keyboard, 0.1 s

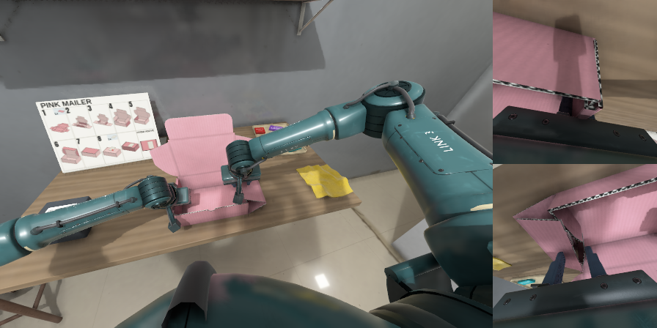R -19 427 393, -2 90 43, -99 5 -16, 39. L -239 485 354, -10 86 49, -98 0 -20, 9. Base. Head -14 41. Camera 510, 0 65 76, 100 0 0

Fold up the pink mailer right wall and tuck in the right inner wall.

R> d1 r17 w2 k1 l2 x11 L> a2 r4 w1 k1 q1 x9 B 0 0 0.1
